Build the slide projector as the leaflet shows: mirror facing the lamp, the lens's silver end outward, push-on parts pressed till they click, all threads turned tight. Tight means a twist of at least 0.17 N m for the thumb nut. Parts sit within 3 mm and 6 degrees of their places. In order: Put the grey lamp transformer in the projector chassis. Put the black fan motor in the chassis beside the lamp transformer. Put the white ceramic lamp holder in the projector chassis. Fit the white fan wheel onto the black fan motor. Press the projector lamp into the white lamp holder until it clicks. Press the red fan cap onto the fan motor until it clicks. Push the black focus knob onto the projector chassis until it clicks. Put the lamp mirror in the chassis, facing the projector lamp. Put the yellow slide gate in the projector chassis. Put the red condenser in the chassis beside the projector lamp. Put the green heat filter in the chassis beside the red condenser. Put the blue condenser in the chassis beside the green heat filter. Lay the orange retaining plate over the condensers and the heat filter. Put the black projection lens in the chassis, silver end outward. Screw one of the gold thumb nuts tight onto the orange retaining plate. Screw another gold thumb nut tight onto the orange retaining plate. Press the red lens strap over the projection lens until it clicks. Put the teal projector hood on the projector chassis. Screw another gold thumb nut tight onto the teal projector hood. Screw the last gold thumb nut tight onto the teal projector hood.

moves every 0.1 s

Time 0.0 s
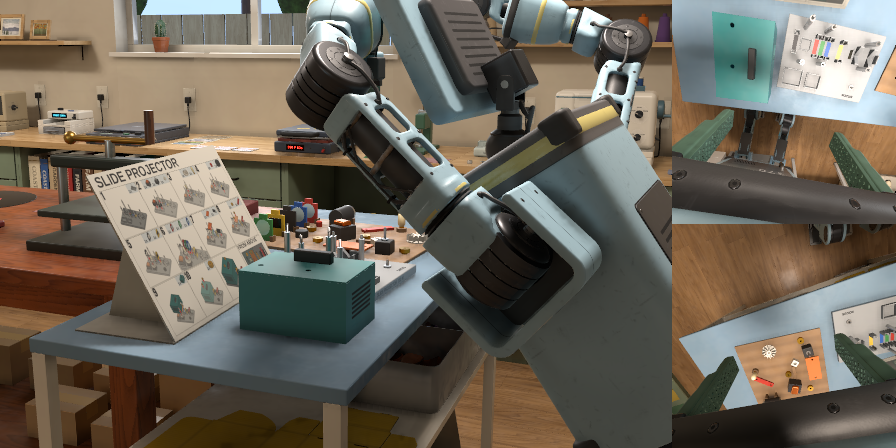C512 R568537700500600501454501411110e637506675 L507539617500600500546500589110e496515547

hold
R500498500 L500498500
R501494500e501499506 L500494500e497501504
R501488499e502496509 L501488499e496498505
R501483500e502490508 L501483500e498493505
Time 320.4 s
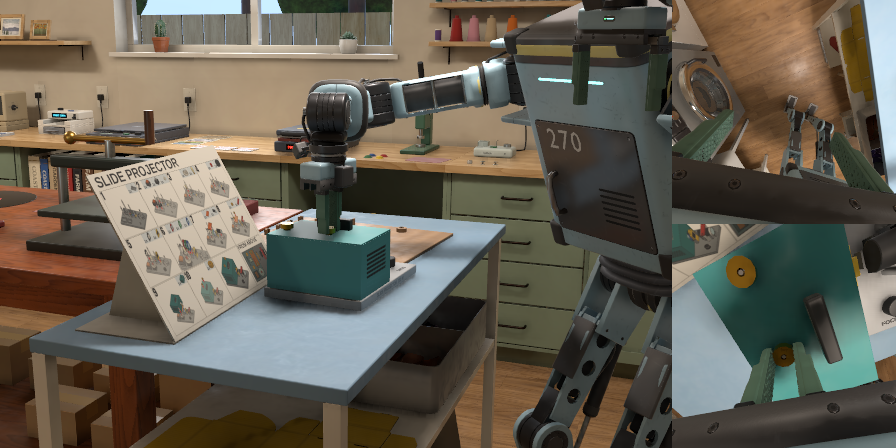C512 R494586631499600499567501574022e515535705 L593522544500600500444500583110e655498508

R500500500500554499500e500502500
R500500500500554499500
R500500500500555499500
R500500500500555499500
R500500500500555499500
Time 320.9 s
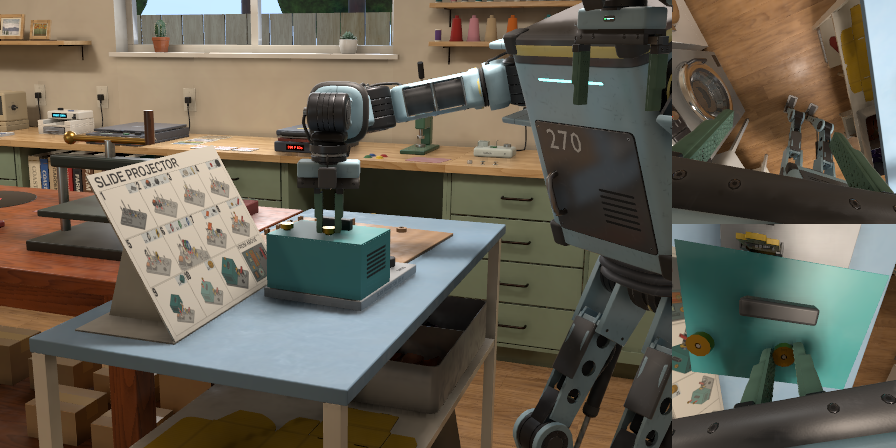C512 R493586631499600499599501483022e515537705 L593522544500600500444500583110e655499508

R500500500500555499500e501503499
R500500500500554499500
R500500500500554499500
R500500500500555499500
R500500500500555499500e501504500
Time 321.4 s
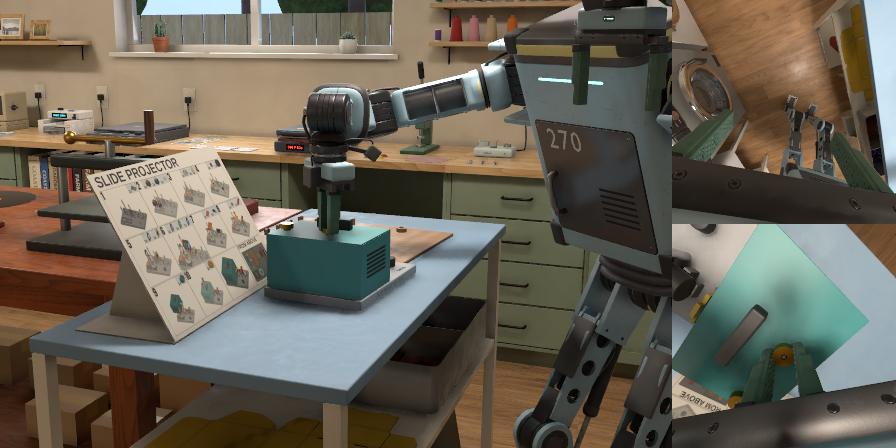C512 R493587631499600500539500408022e516540704 L593522544500600500444500583110e655498508

R500500500499555499500
R500500500499555499500
R500500500499555499500
R500500500500554499500
R500500500500549499500e501504499
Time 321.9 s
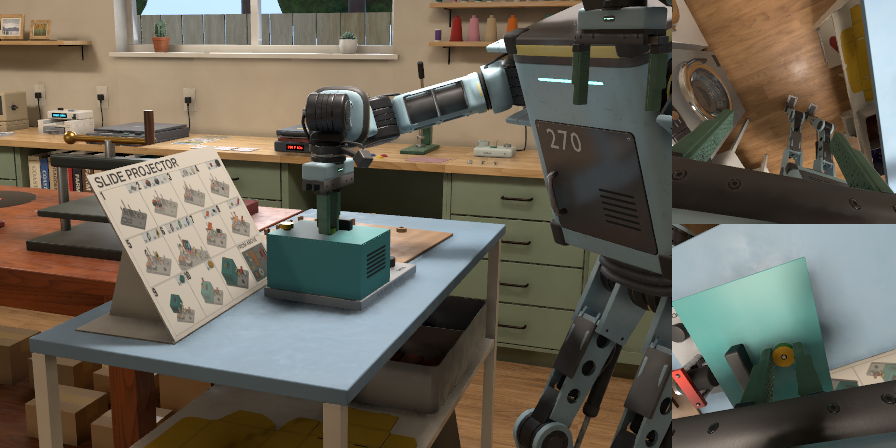C512 R493587631499600500444499417022e517544704 L593522544500600500444500583110e655498508

R500500500500544500500
R500500500500537500500
R500500500500532500500
R500500500500530500500
R500500500500528500500
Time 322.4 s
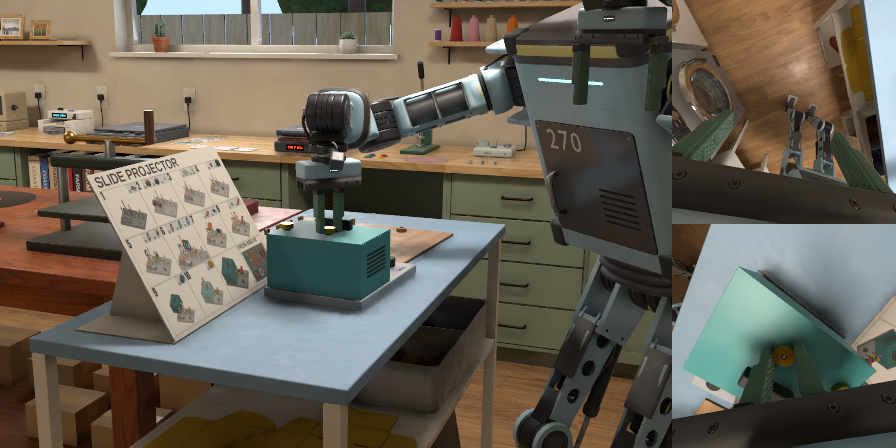C512 R494587631499600499409499459024e518546703 L593522544500600500444500583110e655498508

R500500500500518500500
hold
R500500500500502500500
hold
R500500500500501500510
R500500500500501500508
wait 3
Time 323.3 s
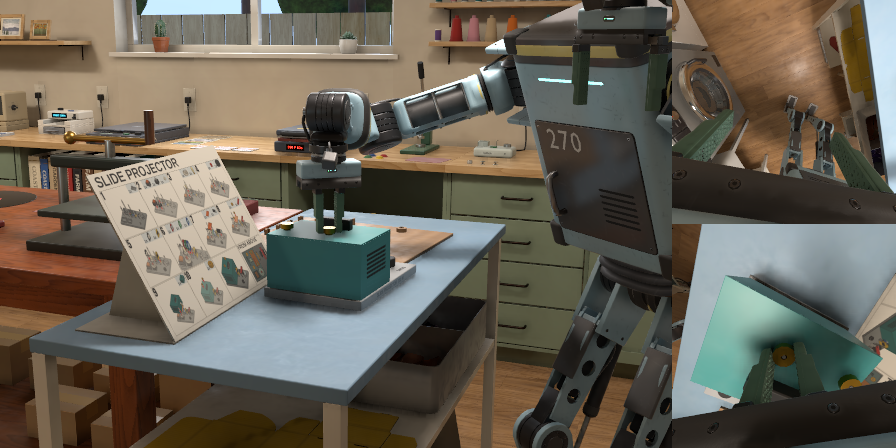C512 R494587631499600499404499474024e518547703 L593522544500600500444500583110e655498508

hold
R500499500
R500492500
R500484501
R501478508e497488507
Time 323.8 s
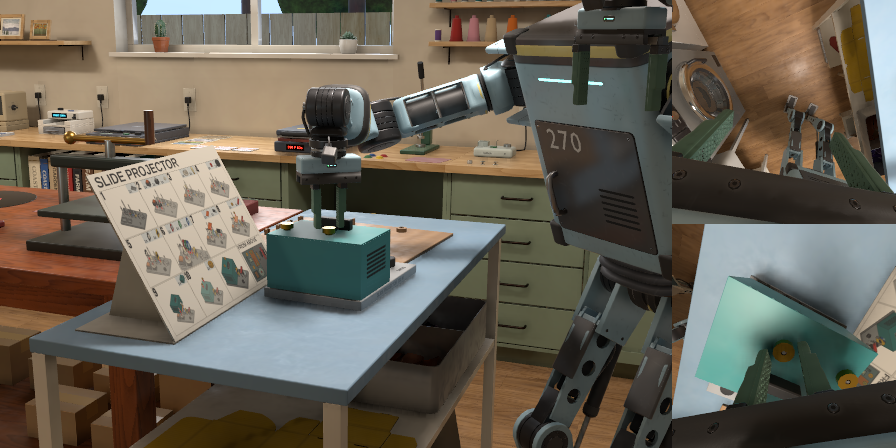C512 R494583631499600499403499474032e518545703 L593522544500600500444500583110e655498508

R502477517500499500500e497486516
R502477529500498500500e497480529
R503477539e499475539
R503476544500498500500e502475544
R504477545e506479543
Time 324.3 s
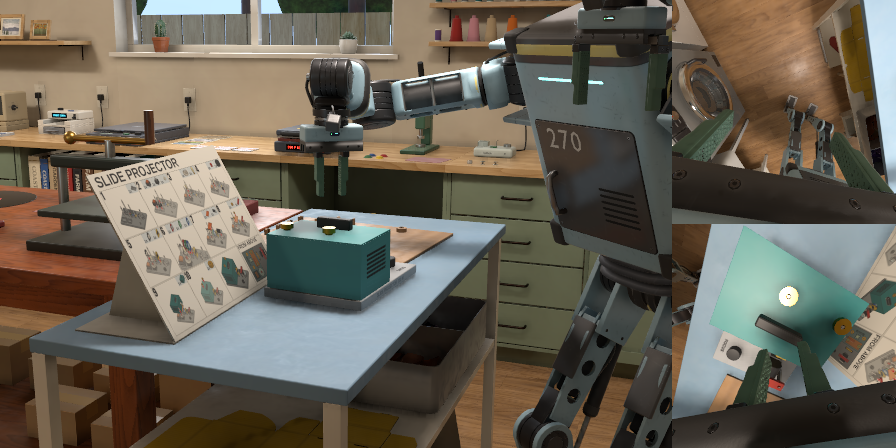C512 R495570647499600499404498472032e517534719 L593522544500600500444500583110e655498508

R504479546500498499500e510479544
R503477545500497499500e512479541
R503480543
R503482539501498500500
R502485530
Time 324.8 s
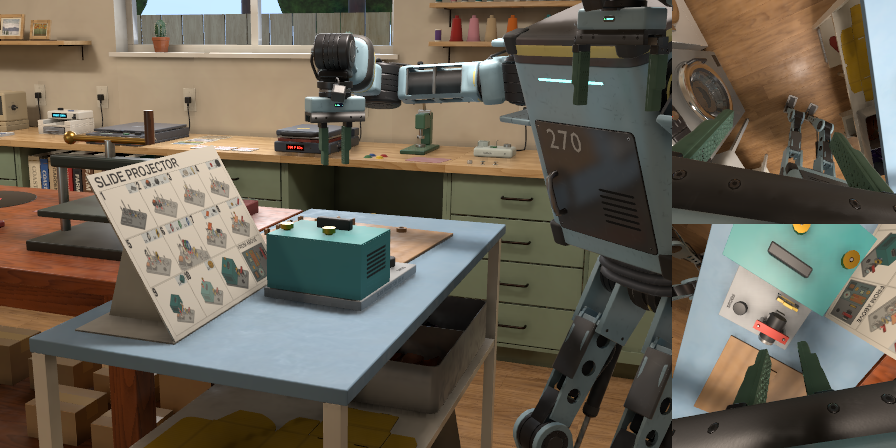C512 R496560671499600499405499468032e523526740 L593522544500600500444500583110e655499508

R502489521
R501495511500499499500
hold
hold
hold
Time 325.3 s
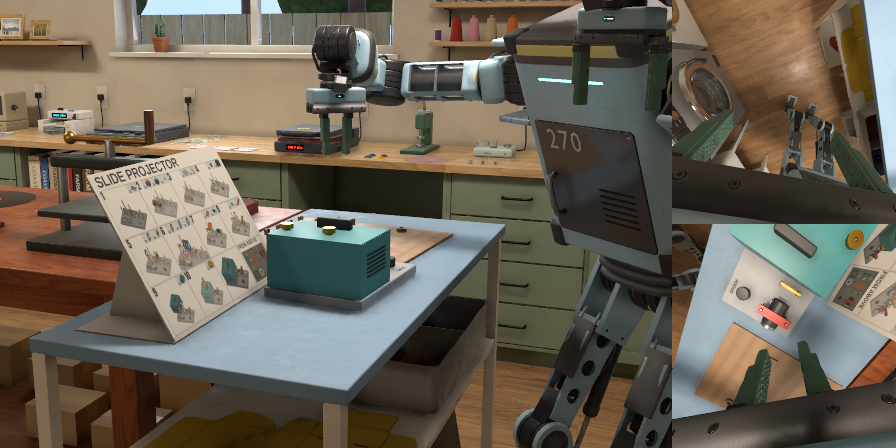C512 R497557676500600499406499467032e525525745 L593522544500600500444500583110e655498508

hold
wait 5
R500499500
hold
hold
hold
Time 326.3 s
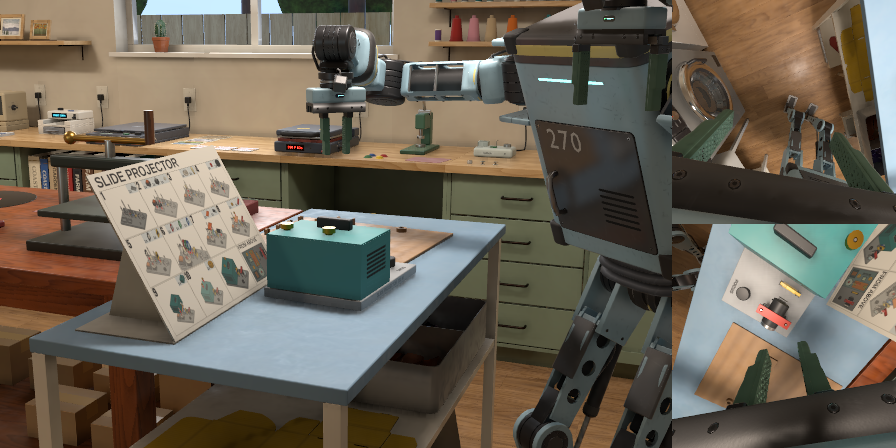C512 R497557676500600499406500467032e525525745 L593522544500600500444500583110e655498508

hold
hold
hold
hold
hold
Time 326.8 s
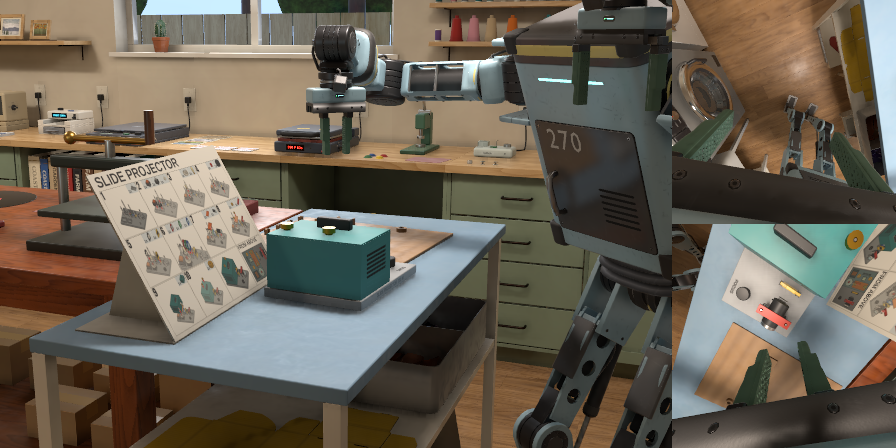C512 R497557676500600499406500467032e525525745 L593522544500600500444500583110e655498508

done
